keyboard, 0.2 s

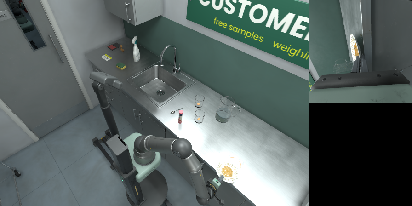R 390 1253 448, 70 34 62, -26 94 -22, 2. Base. Camera 1276, -3 75 67, 100 4 0

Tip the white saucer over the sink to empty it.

> x2
